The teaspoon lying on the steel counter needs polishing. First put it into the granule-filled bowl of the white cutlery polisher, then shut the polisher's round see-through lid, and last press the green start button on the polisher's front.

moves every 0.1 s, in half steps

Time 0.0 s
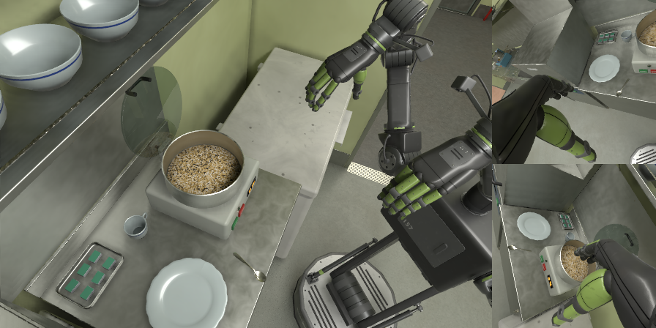C553 R562623392500600500407500464096t515488623i521606624m504606625r487607622l472604602e618624447 L588623328500600500593500537096t515512623i521394624m504394625r487393622l472396602e644608277

R501498497 L501498497
Rm500498500
Ri498500500m500481499r500489501l500498501
Ri496500500m500456485r500458494l502476507
Ri495500500m502445462r502437467l506446496
Rm502459456r503449447l507439468
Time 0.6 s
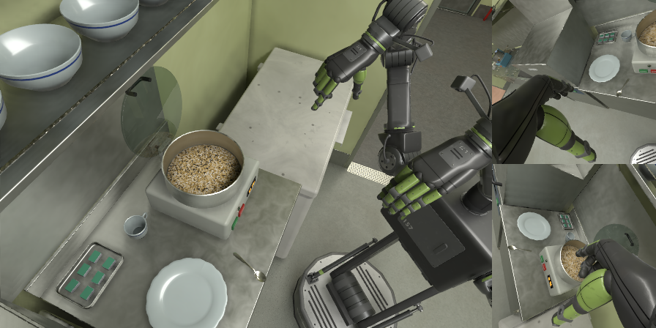C553 R562623392501600500407501464076t515488623i517605624m505553599r488550603l476563606e618624447 L588623328500600500593500537096t515512623i521394624m504394625r487393622l472396602e644608277

Ri498500500m502482469r502476457l505461455
Rl501488464
Rm500499494l500500486
Rt500501500i500499500m500500495r500501495l500501494
R498508496499498503500t500511501i500489501
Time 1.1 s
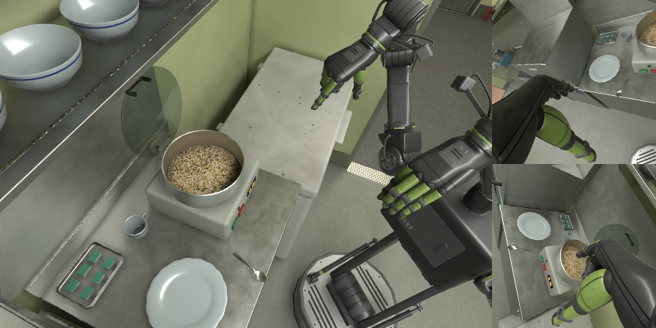C553 R562623392501600500407501464071t515488623i516605624m506544576r490539570l478538562e618624447 L588623328500600500593500537096t515512623i521394624m504394625r487393622l472396602e644608277

R494526492497494508500t500514501i500488501
R485544487494490511500t500514499i499485495
R478560485493486514500t500511493i500486488 L502500499
R473574483492482517500t500513485i500487483
R470586480490478522500t500510485i501490488
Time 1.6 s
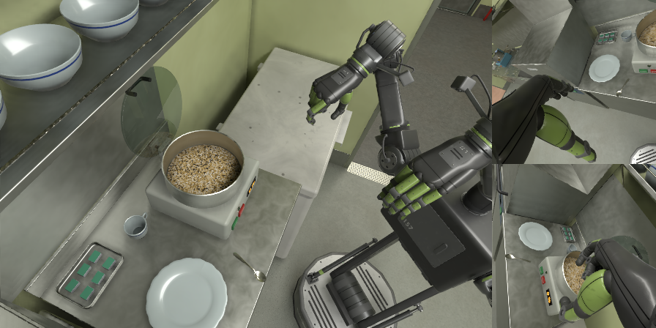C553 R555640388488599493413486453034t516512614i515579611m506544574r490540567l478539560e614635457 L588623329500600500593500537096t515512623i521394624m504394625r487393622l472396602e644608277

R466592478488478523500t501511489
R465594476488478523500t501505495i501497499
R468592477488478523500i500497500
R468594477489476524500i500499499l501500499
R466592478489478524500t500506499i501494498m500500498r500500498l501501498
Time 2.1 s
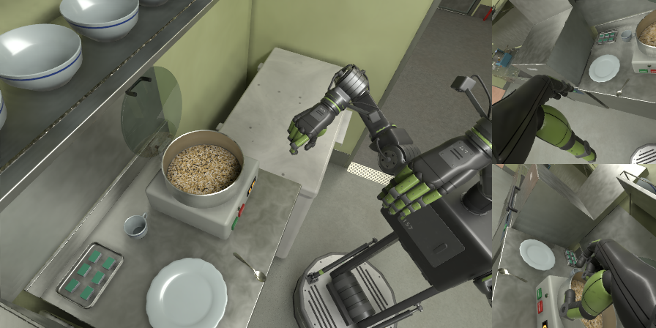C553 R545666382470593478431463438025t517519606i516574607m506544574r490540566l479539560e601667467 L588623329500600500593500537096t515512623i521394624m504394625r487393622l472396602e644608277

R465594476489478524500t500502500i500499500m501500500r500500499l501500500
R465594476490478522500t500505499i501494499m500500499r500500498l500500499e466678467
R465592474491480519500t500498500i500501501m500500501r500500501l500500501
R465590469494484516500t500499500i500502500
R466588462497486512500
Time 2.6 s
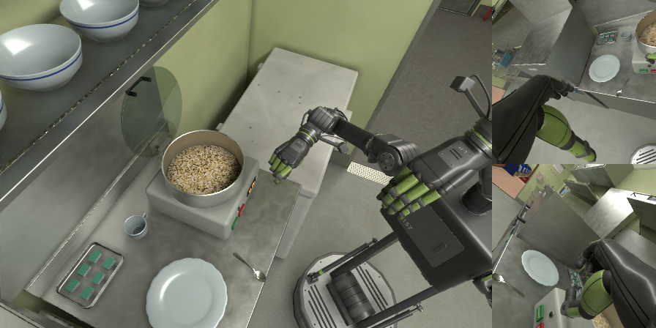C553 R534692374460584464451447431021t516522606i517572607m506544574r490540566l479539560e594710459 L588623328500600500593500537096t515512623i521394624m504394625r487393622l472396602e644608277

R468582451500488504500
R469576439506492498500e478514479
R470570430510498489500e450508465
R471566423514504483500e431518441
R472562421518506477500e423526418
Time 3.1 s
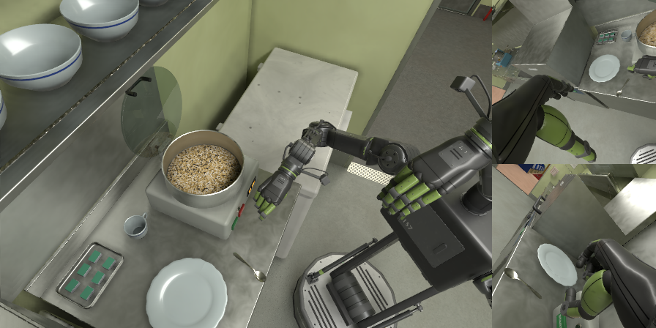C553 R526714356468590471450458425022t516521606i517573607m506544574r490540566l479539560e585717449 L588623328500600500593500537096t515512623i521394624m504394625r487393622l472396602e644608277

R473560418521508473500
R474566420523510473500
R475572428523510473500
R477578442522508475500
R479584452519508479500
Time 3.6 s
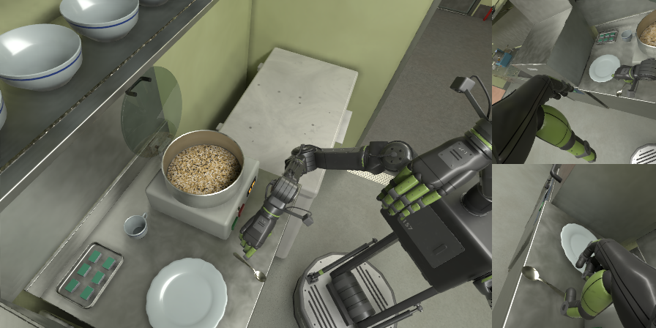C553 R520733339489599491438486423022t516521606i517573607m506544574r490540566l479539560e569723423 L588623328500600500593500537096t515512623i521394624m504394625r487393622l472396602e644608277

R481580467514508483500
R485572480511506486500
R491560489508502492500
R495544493
R499524498
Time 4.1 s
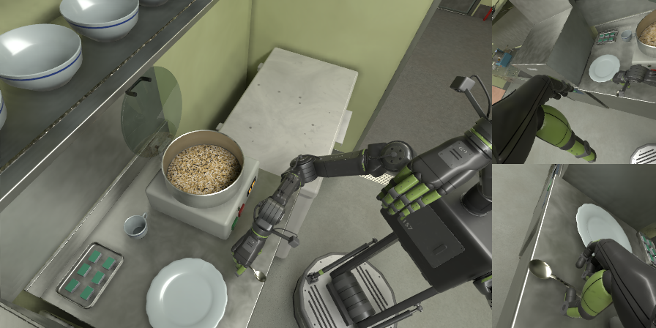C553 R517753335500600500435500424022t516521606i517573607m506544574r490540566l479539560e568727415 L588623328500600500593500537096t515512623i521394624m504394625r487393622l472396602e644608278

hold
hold
hold
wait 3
R504494498
hold
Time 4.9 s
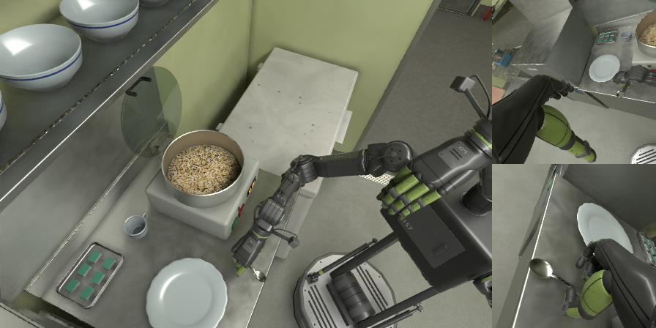C553 R517753335500600500434500424022t516521606i517573607m506544574r490540566l479539560e569728415 L588623328500600500593500537096t515512623i521394624m504394625r487393622l472396602e644608278

R504496498
hold
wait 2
R504502500
R504506500
R504508500500498500500
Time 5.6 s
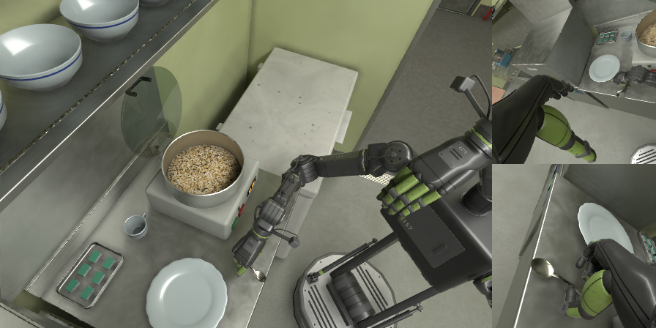C553 R517754335500600500434500424022t516521606i517573607m506544574r490540566l479539560e569728415 L588623328500600500593500537096t515512623i521394624m504394625r487393622l472396602e644608278

R503508503
R503508503
R504506500
R504508498
R502508499
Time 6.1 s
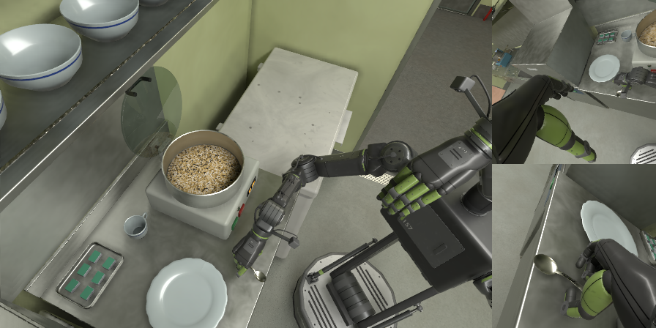C553 R518756335500600500435500424022t516521606i517573607m506544574r490540566l479539560e570729416 L588623328500600500593500537096t515512623i521394624m504394625r487393622l472396602e644608278

R502508499
R502508499
R504508498
R504508498
R502508499
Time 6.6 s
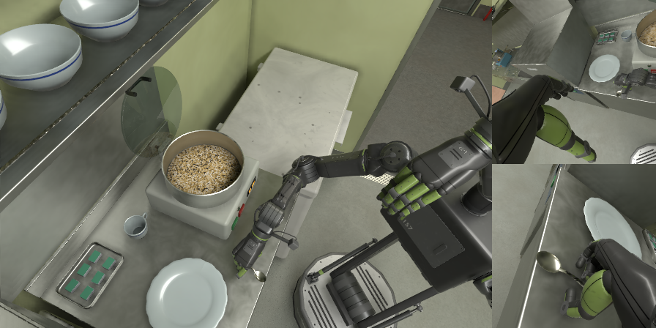C553 R518759335500600500435500424022t516521606i517573607m506544574r490540566l479539560e571730416 L588623328500600500593500537096t515512623i521394624m504394625r487393622l472396602e644608278

R502508499
R502498499
hold
Rt500499501
hold
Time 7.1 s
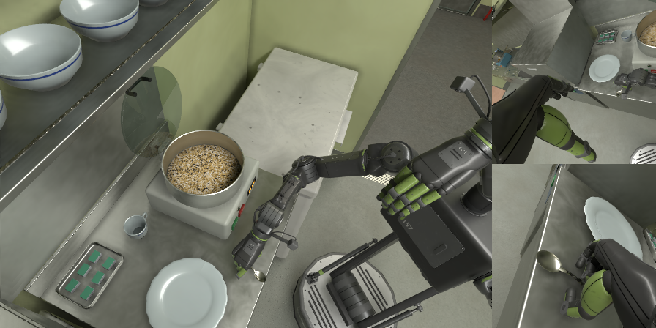C553 R518760335500600500435500424022t516521606i517573607m506544574r490540566l479539560e571730416 L588623328500600500593500537096t515512623i521394624m504394625r487393622l472396602e644608278

hold
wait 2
Rt501505501i500496501
Rt501505500
Ri501495500
Ri500495500
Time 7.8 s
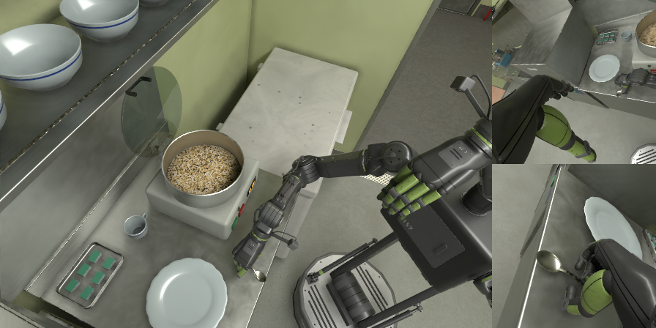C553 R518760335500600500435500424015t517526606i517568608m506544574r490540566l479539560e571730416 L588623328500600500593500537096t515512623i521394624m504394625r487393622l472396602e644608278

Ri501495500
Rt500501500i500495500
Rt500503500i500495500
Rt500504500i500495500
Rt500504500i500495500
Rt500500499i500499499
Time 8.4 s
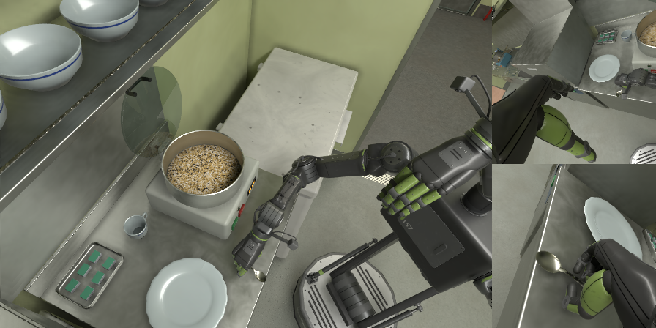C553 R518759335500600500435500424009t517529607i518561608m506544574r490540566l479539560e571730416 L588623328500600500593500537096t515512623i521394624m504394625r487393622l472396602e644608278

Rt501502499i501497498m500500498r500501498l500500498
Rm500500497r500500497
Rt501504499i501496498m500500497r500500497l501500497
R504492498t500503499m500500497r500500497
R504486498m500500497r500500497l501501498
R502480499i500496499m500500497l500501498
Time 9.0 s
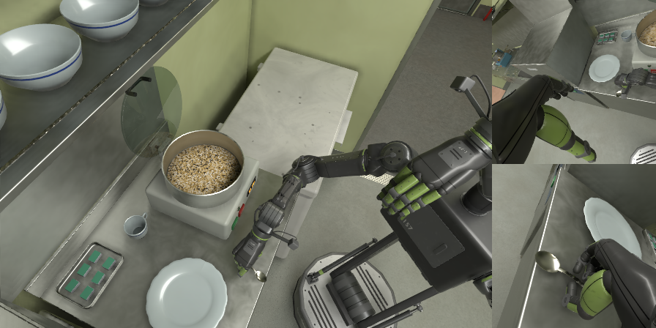C553 R518759335500600500435500424007t518530606i518561607m506544569r490540562l479540556e571730416 L588623328500600500593500537096t515512623i521394624m504394625r487393622l472396602e644608278

R502470499t500503498i501495498m500500497r500501498l500500498
R502462499i501494498m500500497r500501498l500500498
R504462500
R504474498t499504498i501493497m500501497r500501497l500501498
R502488499
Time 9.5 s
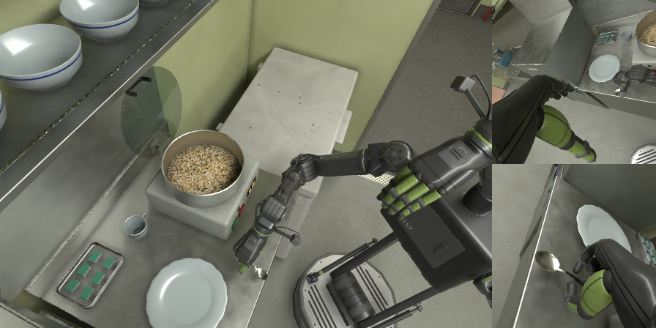C553 R518751335500600500435500424007t518531607i518561608m506544565r490541559l479540553e569727416 L588623328500600500593500537096t515512623i521394624m504394625r487393622l472396602e644608278

hold
R502498499m500500499r500501498l500501498
R502494499
R501478502
R500456504500502500500
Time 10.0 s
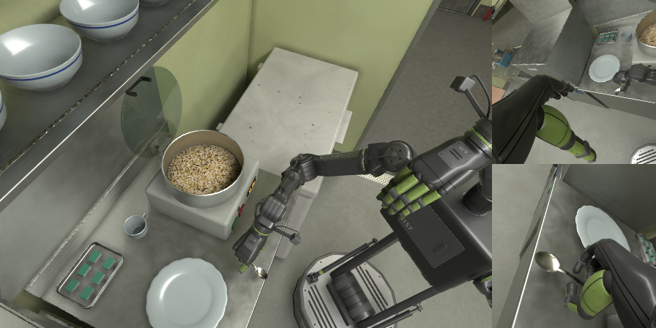C553 R518749335500600500435500424007t518531607i518561608m506545563r490542556l478542551e568726415 L588623328500600500593500537096t515512623i521394624m504394625r487393622l472396602e644608278

R496436511500506500500
R492424517500510500500
R490410522500514500500
R489402524500516500500
R487398525502516499500
